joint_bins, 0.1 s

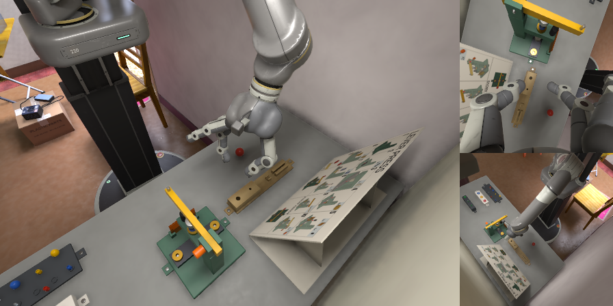R joints -46 50 -30 96 -7 54 166, 590 153 213, 0 -32 -95, -94 -31 10, 43, tips 0 -34 176, 30 124 157, 0 32 178, -30 125 157. Torso joints 912. Camera 860 -82 667, -51 39 -76, 61 79 0

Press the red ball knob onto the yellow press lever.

110 135 120 130 131 126 134 71 128 128 128 128 128 128 128 128 128 128 128 128 128
